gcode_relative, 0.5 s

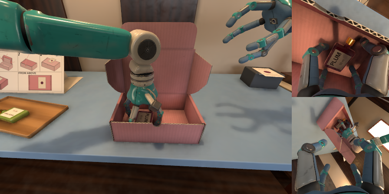R 503 -214 1081, 1 82 -58, 1 58 82, 86, tips 0 -50 123, 50 0 123, 0 49 123, -50 0 123. L 469 20 861, 1 0 -100, -92 39 -1, 113, tips 0 65 120, 45 0 125, 0 -61 123, -43 0 124. Base. Head 2 31. Camera 166 2 1126, 85 2 -52, 3 -100 0

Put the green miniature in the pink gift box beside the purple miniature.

T2 G91 G1 X0.0 Y0.0 Z0.0 A0.0 B0.0 C0.0 S90.7
T2 M100 (thumb) 0.0 -8.5 1.7
T2 M100 (index) -2.4 0.0 0.1
T2 M100 (middle) 0.0 6.8 -0.1
T2 M100 (ring) 5.2 0.0 0.8
